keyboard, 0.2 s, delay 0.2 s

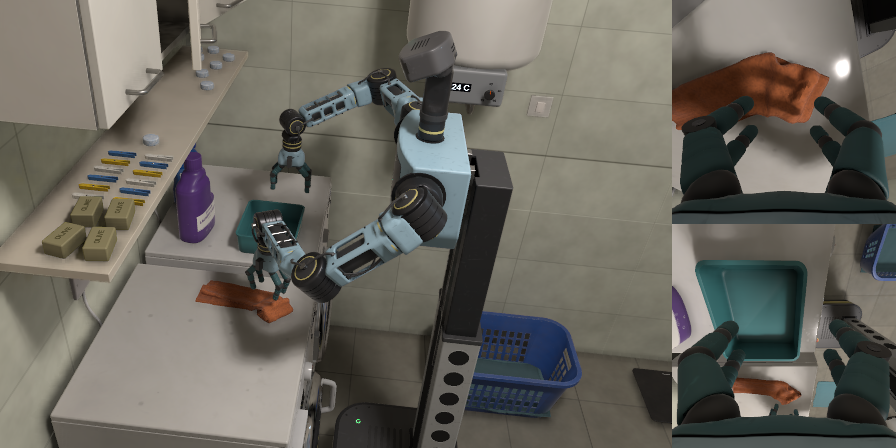R -83 1055 1778, 0 100 0, 100 0 -9, 94, tips 19 -55 131, 19 55 131, -19 55 131, -19 -55 131. L -122 1172 1398, 0 100 0, 84 0 -54, 62, tips 19 39 131, 19 -39 131, -19 -39 131, -19 39 131. Base. Camera 2106, 3 56 83, 100 -6 0

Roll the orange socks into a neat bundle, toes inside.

L> a3 f18 w7 e5 z13
